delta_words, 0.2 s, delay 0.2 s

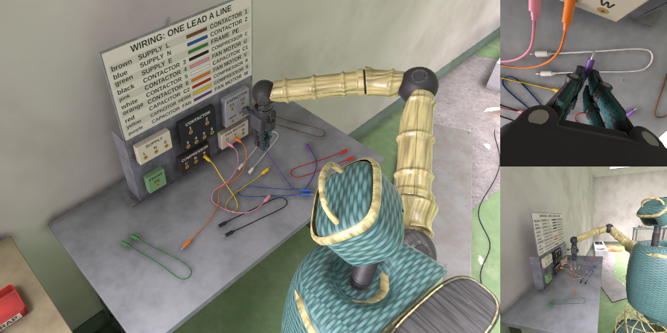R 41 1113 1206, -2 100 2, 74 0 67, 10. Base. Camera 1193, 0 72 70, 100 0 0

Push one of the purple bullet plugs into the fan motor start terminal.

R left 8 down 2 away 8 tipaway 0 close 10 B500500500
